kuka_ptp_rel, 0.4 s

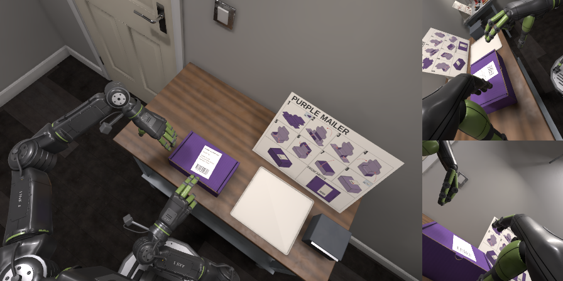R joints 24 4 -77 123 -72 -103 57, 393 -6 982, 79 -22 -58, 56 -14 82, 96, tips 15 -12 123, 24 106 124, 7 106 126, -10 40 66, -21 40 59. L joints 80 42 -67 79 111 -84 -57, 511 168 1003, 0 -1 -100, 7 100 -1, 96, tips 15 13 123, 21 -105 125, 4 -106 125, -13 -107 122, -28 -105 102. Torso joints 404. Base. Camera 219 -92 1810, 41 9 -91, 35 -93 7

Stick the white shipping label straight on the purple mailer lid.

L: PTP_REL {A1 0.07, A2 0.87, A3 0.57, A4 -1.21, A5 0.38, A6 -1.36, A7 -1.61}
